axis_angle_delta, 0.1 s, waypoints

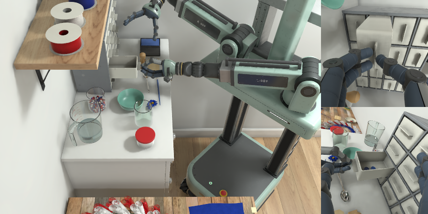R 308 -523 241, 90 29 -32, 40 -84 37, 126, tips 0 -75 146, 12 74 147, -12 74 147. L 379 -428 118, 55 -82 -12, 6 -10 99, 4, tips 0 11 145, 12 -11 147, -12 -10 147. Camera 1140 397 1083, -49 -46 -74, -70 72 1

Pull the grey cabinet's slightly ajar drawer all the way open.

right position: 0.1 0.0 -0.1
left position: -0.7 1.3 -0.2; rotation: 0.67 -0.39 -0.64 7.1; gripper: 3.0; thumb: 0.0 1.3 0.0; index: 0.0 -1.3 0.0; middle: 0.0 -1.2 0.0
